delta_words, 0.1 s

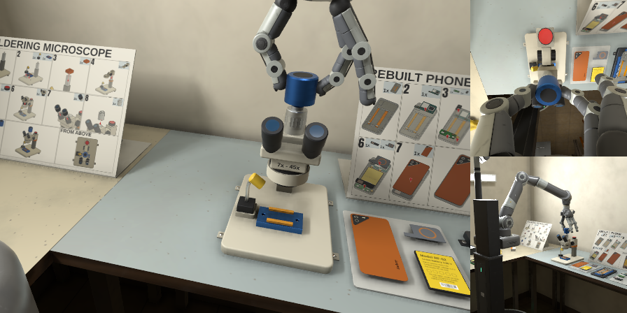R 110 119 483, 3 100 2, 96 -2 -29, 40, tips 0 -33 175, 30 95 176, 0 30 177, -30 94 176. Base. Camera 407, 3 47 88, 100 -5 0

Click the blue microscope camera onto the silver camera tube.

R left 1 down 3 away 2 tipaway 0 close 15t500529489i500500500m500456479r500501499 B500500500
